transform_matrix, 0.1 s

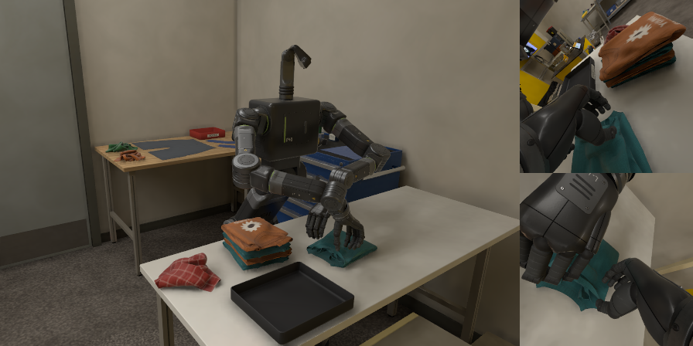R 514 -165 868, 1 -9 -100, -5 99 -9, 34, tips 15 22 124, 21 72 126, 4 72 125, -13 72 122, -28 74 110. L 388 -170 868, 2 -9 -100, -16 98 -9, 34, tips 14 -22 124, 21 -72 125, 4 -72 125, -13 -72 122, -28 -74 109. Base. Camera 1303 -1109 1482, -77 57 -29, 59 80 2
right matrix: -0.999 -0.053 0.007 0.514 -0.053 0.995 -0.088 -0.165 -0.002 -0.088 -0.996 0.868; gripper: 0.034; thumb: 0.015 0.022 0.124; index: 0.021 0.072 0.126; middle: 0.004 0.072 0.125; ring: -0.013 0.072 0.122; little: -0.028 0.074 0.110
left matrix: -0.987 -0.160 0.018 0.388 -0.161 0.983 -0.086 -0.170 -0.004 -0.087 -0.996 0.868; gripper: 0.034; thumb: 0.014 -0.022 0.124; index: 0.021 -0.072 0.125; middle: 0.004 -0.072 0.125; ring: -0.013 -0.072 0.122; little: -0.028 -0.074 0.109
base: 0.000 0.000 0.000

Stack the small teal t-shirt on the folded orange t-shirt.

right matrix: -0.998 -0.062 0.002 0.512 -0.062 0.993 -0.099 -0.141 0.004 -0.099 -0.995 0.869; gripper: 0.035; thumb: 0.015 0.021 0.124; ring: -0.013 0.073 0.122
left matrix: -0.982 -0.185 0.023 0.386 -0.186 0.978 -0.092 -0.147 -0.005 -0.095 -0.995 0.868; gripper: 0.036; thumb: 0.015 -0.022 0.124; index: 0.021 -0.071 0.125; ring: -0.012 -0.073 0.122; little: -0.028 -0.075 0.109
